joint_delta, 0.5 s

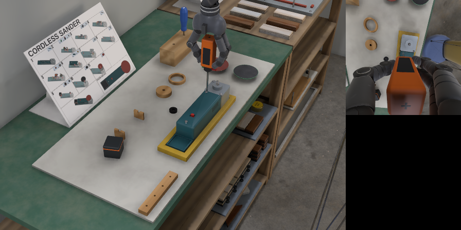R joints 98 50 -115 123 -72 -5 -4, 603 -272 223, -1 0 -100, -97 25 1, 35, tips 0 -28 176, 15 29 178, -15 30 177. Torso joints 928. Base. Camera 438 1167 1158, 15 -76 -63, -98 -19 0

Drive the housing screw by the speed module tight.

R508501505503492510503485t500534485i500471490m500472491
